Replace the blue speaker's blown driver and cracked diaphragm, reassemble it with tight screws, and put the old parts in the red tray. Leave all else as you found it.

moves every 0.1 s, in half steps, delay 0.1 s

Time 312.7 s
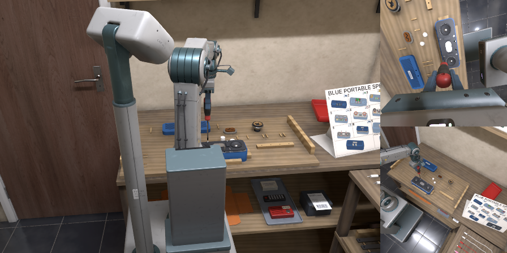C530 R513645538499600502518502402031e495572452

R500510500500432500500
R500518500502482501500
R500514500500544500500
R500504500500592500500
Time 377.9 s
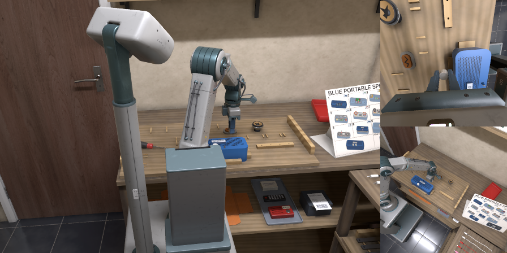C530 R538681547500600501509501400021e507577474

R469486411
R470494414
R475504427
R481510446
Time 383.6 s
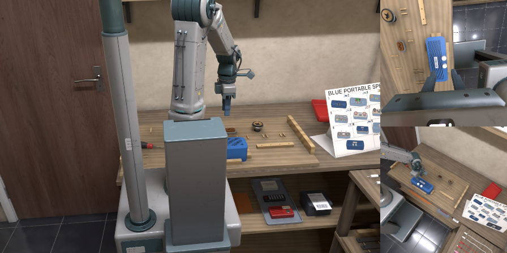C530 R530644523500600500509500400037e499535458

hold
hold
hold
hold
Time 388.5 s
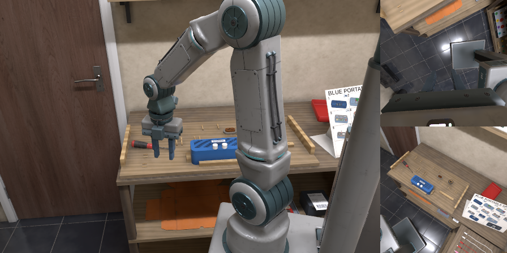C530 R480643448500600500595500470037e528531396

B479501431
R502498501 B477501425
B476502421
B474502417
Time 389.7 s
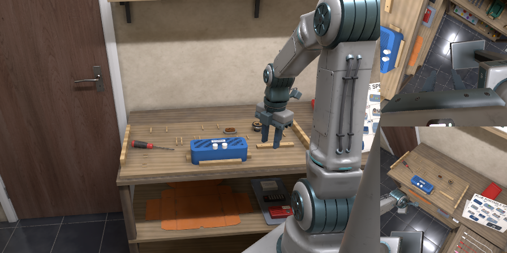C530 R568643459500600500553500415037e570531388

B471504415
B472504417
B472503421
B473503425
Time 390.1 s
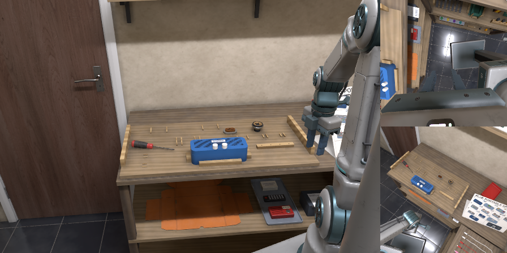C530 R595643449500600500533500406037e580531381

B474503428
B476503430
B477503436
B479503441
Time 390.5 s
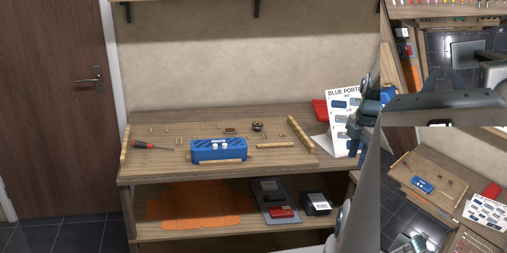C530 R622643431500600500509500400037e592531367

B481502446
B483502451
R499500502 B484502455
B486502460
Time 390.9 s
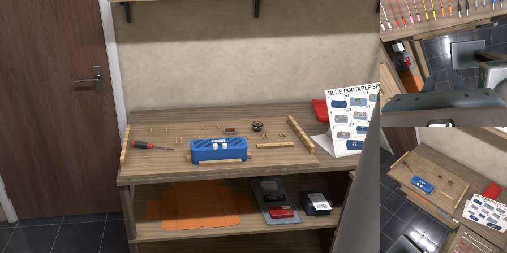C530 R636643417500600500493500400037e596531358

B489502466
R499500502 B491502472
B493502478
B495502485
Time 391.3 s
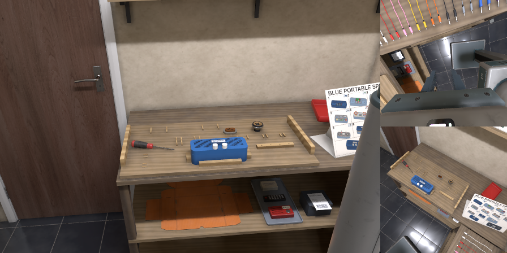C530 R642643409500600500485500401037e598531354

R497500501 B497502491
B501502496
B508502500
B516502502
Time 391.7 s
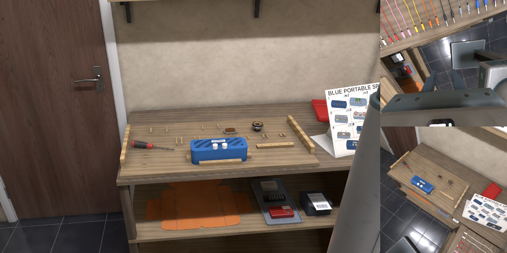C530 R642643408500600501485501401037e598531353

B525501499
B533501497
B541501499
B548501502
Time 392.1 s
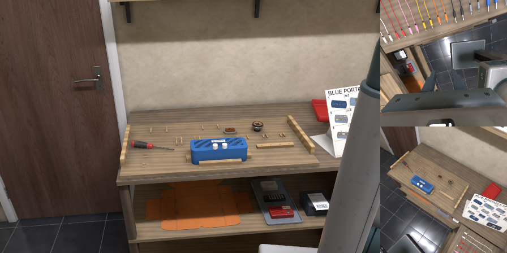C530 R641643424500600501488501401037e599531367

B554500503
B559500505
B563500508
B567499510
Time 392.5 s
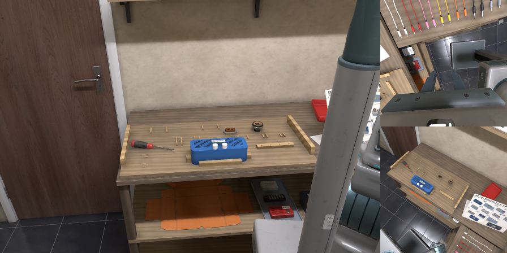C530 R640643447500600501491501400037e600531386

B569499511
B570499514
B569499517
R500500500 B568499517
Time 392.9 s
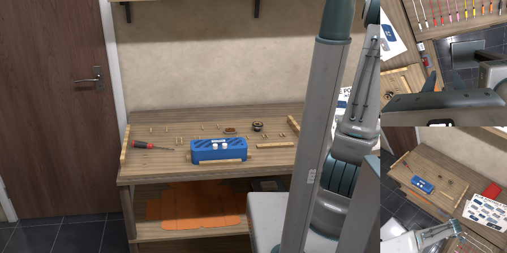C530 R638643484500600500496500400037e600531423

B566500518
B562500518
B557500516
B552499514
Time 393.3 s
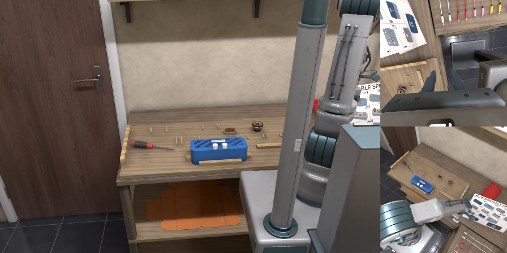C530 R633643513500600500501500400037e598531451

B546499514
B539499514
B530499512
B522499509
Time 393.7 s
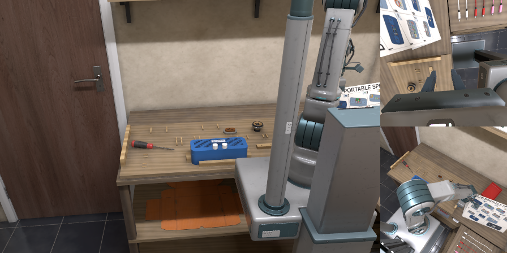C530 R630643531500600500504500400037e597531466

B513499506
hold
hold
hold
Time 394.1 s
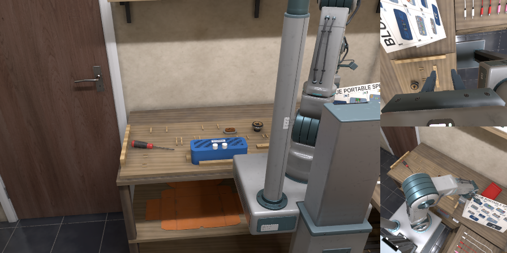C530 R628643536500600500506500400037e596531472

hold
R495500504 B500500500
R474498514
R449498528
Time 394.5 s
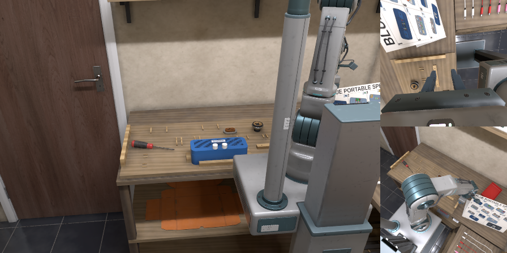C530 R626643537500600500506500400037e596531472

R427510542
R413524549
R409532551500498500500
R410536550
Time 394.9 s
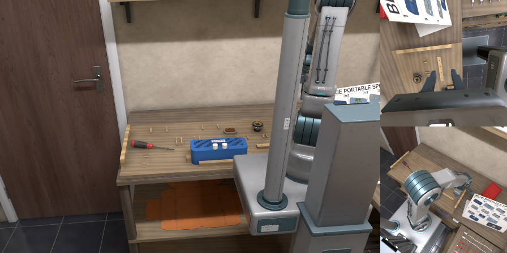C530 R611646545500600500506500400037e595532476

R410540550
R410540550500500500503
R410542550
R412544551502498501500
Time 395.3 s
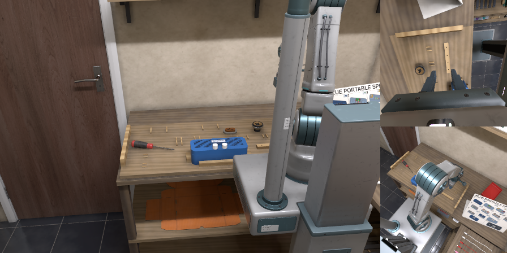C530 R589656558501600500507500400040e594536493

R413546549
R413546549
R413548549
R414550548
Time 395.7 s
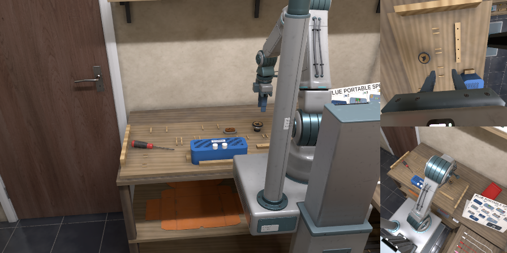C530 R572665567500600500507500400040e590542505

R415554546
R418556545500498500500
R421560545
R427564542
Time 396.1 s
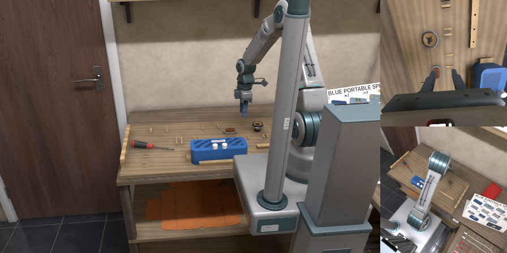C530 R552679578501600499508499400040e578556523

R444566532
R461560522
R480536511
hold
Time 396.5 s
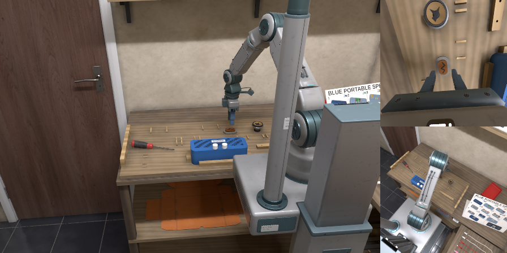C530 R543690583501600499509499400040e571565531

hold
hold
hold
hold
R502524501499498502500
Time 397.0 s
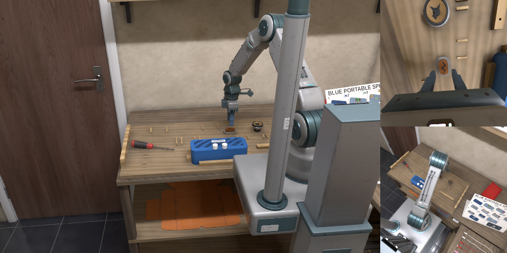C530 R543691583501600500508500400040e571566531

R501548503
R501552503
R500538500
R501520498
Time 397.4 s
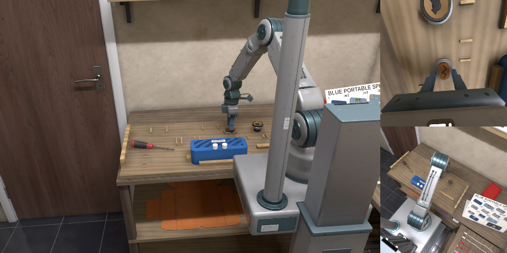C530 R543699584500600499509499400040e570572536

hold
hold
hold
R500500500502500501460
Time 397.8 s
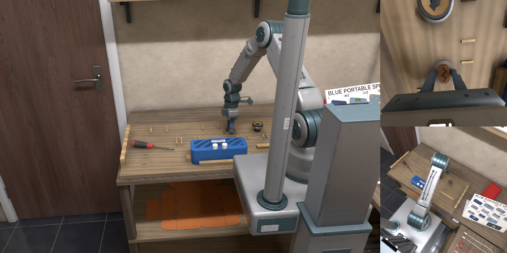C530 R543701584500600499509500400040e570573536

hold
R500500500500500500500
hold
hold
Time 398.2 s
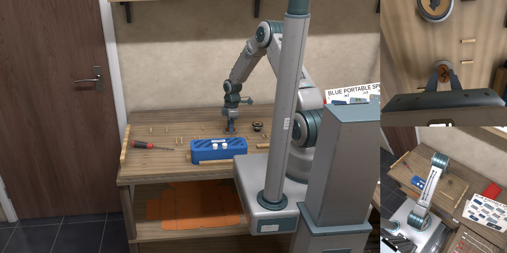C530 R543701584500600500509500400027e570572536

hold
R503472502
R513444506
R539434514503502499500
R563444524507504497500
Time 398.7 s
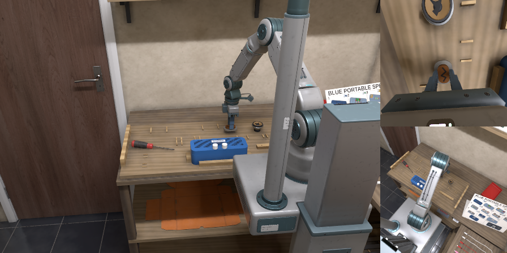C530 R544695584500600500509500400027e572569534

R581456534508506498500
R592468539508506498500
R598478541509506497500e538488494
R598482541509506497500
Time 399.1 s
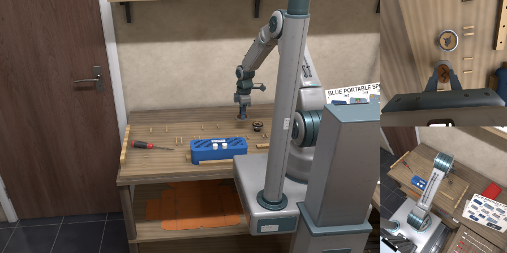C530 R560685591501600506506506400027e581563530

R597486540509506497500
R600490542509506497500
R601494543509506497500
R600496542509506497500
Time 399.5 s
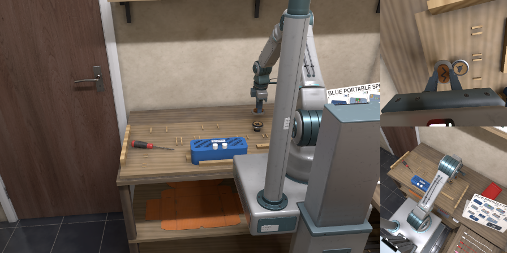C530 R582682600503599512501512401027e590562530

R598496541511506498500
R598498541509506497500
R600500542511506495500
R600502542511506495500
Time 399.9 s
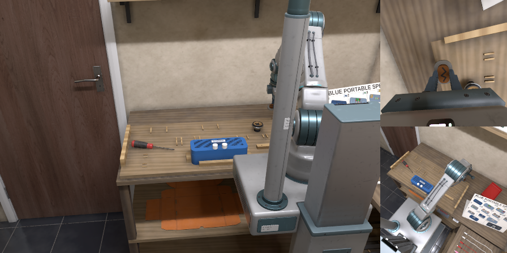C530 R603681609506598519497519402027e600565532

R601502540509506497500
R600502542509506497500
R598504541509506497500
R598504541511506495500
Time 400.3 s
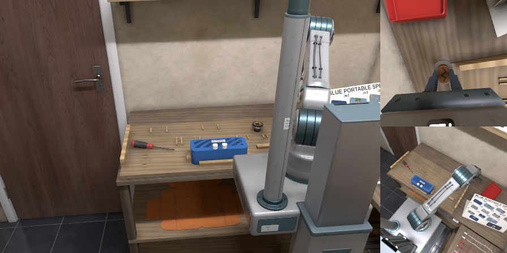C530 R625682618510596525494526404027e611571534

R601506540511506495500
R601506540511506495500
R598508541509506497500
R598508541509506497500
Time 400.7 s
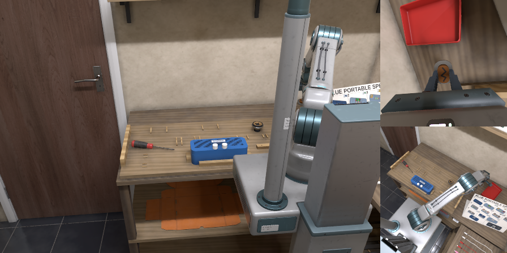C530 R649684628514594532490534406027e624583537

R599510539509504497500
R596512537507502497500
R583514531
R565514525
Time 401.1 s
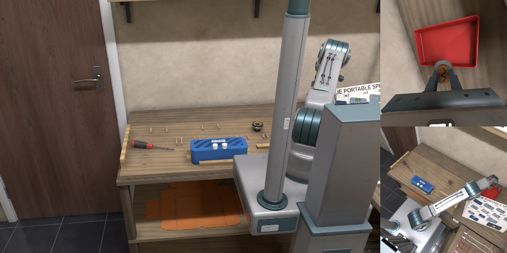C530 R668686636517592536488538408027e631594539

R536508515
R511502505
hold
hold
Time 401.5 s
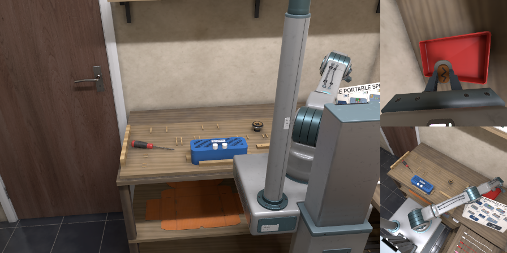C530 R677688639517592536488539408027e635606540

R499524494497500501500
R497546491497498501500
R497548493
R499534497
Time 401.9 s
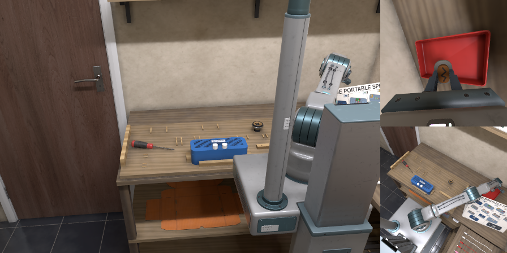C530 R676693638517592535489537408027e635608541

R499530497
R500532500
R500530500
R500528500
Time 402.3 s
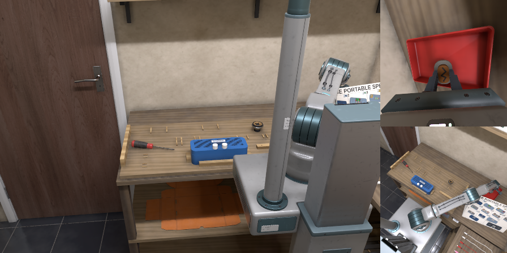C530 R676701638517592536489537408027e636613542

R500516500
R500506500
hold
hold
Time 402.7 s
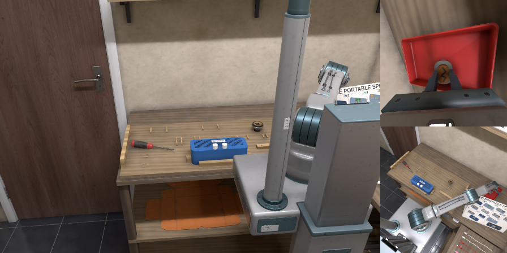C530 R676704638517592536489538408027e636615542

R500504500498500499510
hold
hold
hold
hold
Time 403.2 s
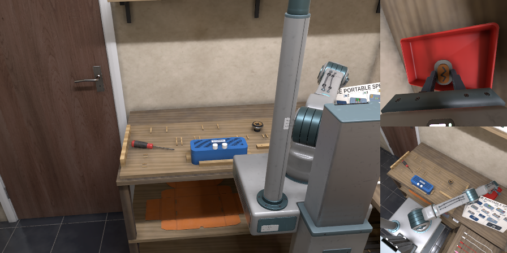C530 R676704638517592535489537408037e635616542

hold
R498468499
R498438499
R497424498
R489436495499498502500
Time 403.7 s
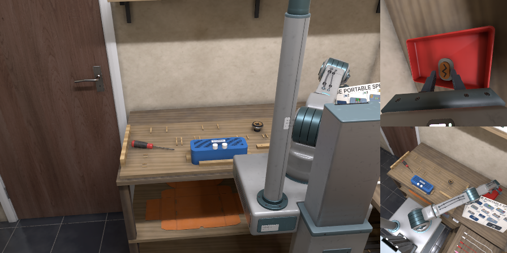C530 R676698638517592535489537408037e635610541

R465452483496496502500
R437466469492496504503
R416476459491496503500
R405486454489494505505
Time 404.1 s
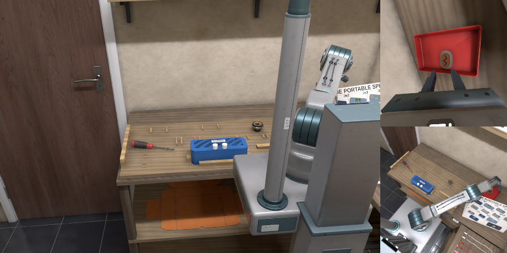C530 R669687634515593533491535407039e633596539

R403492450489494505500
R403494450489494505505
R402496452488494504500e452448492
R402498452488492504506e451456493
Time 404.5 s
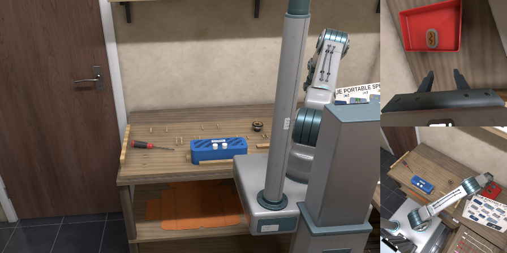C530 R649684624511596527494528404049e625580535

R402498452488492504500
R403500450489494505505
R402500452489494505500
R402500452488494504505
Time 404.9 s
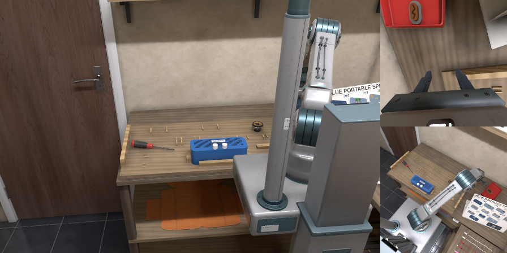C530 R625684612506598519498519402060e612569532

R404500453488494504500
R405502452488494504500
R403502450488494504500
R403504450488494504500
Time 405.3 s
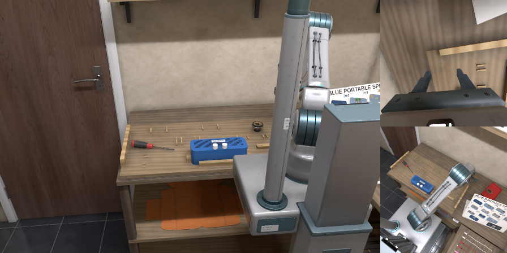C530 R606684602504599512502512401065e605565531

R403504450488494504500
R406504453489494505500
R419502459491494503500
R436502466492496502500
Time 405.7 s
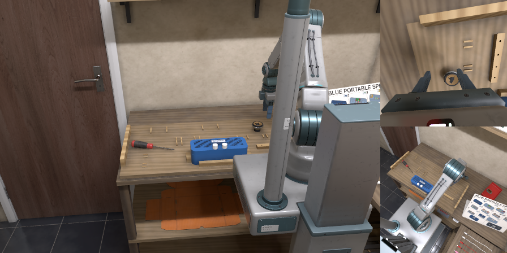C530 R583685591500600503507503400065e594561529

R463502480
R487500494499498502500
hold
hold
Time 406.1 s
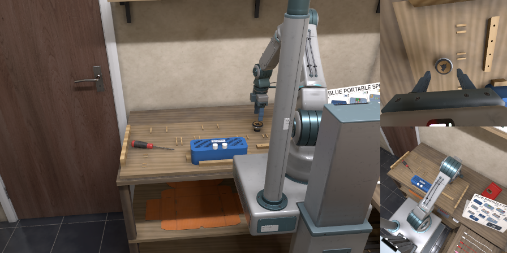C530 R577685587500600500509500400065e592561529

R500526500
R500550500
R502552501
R502538501
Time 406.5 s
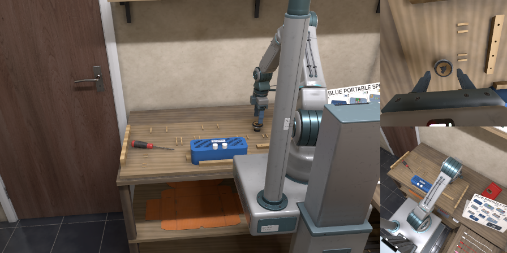C530 R577690587499600500509500400065e592564532

R500520500
R500506500
hold
hold
